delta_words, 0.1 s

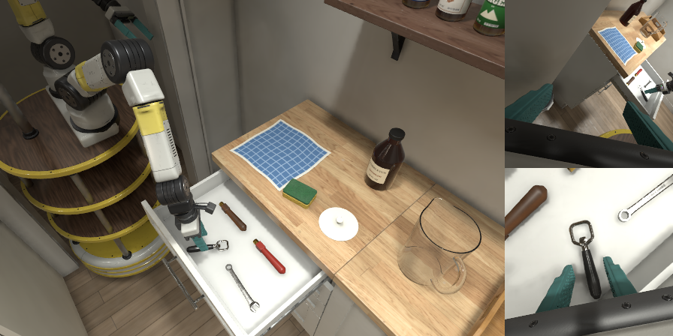R -182 961 533, 18 98 -3, 15 -6 -99, 46. L -467 655 1295, 69 57 -45, -26 -38 -89, 110. Camera 1018, -2 75 66, 100 2 0

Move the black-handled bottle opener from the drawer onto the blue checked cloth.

R right 2 down 23 tipaway 0 L right 0 tipaway 0
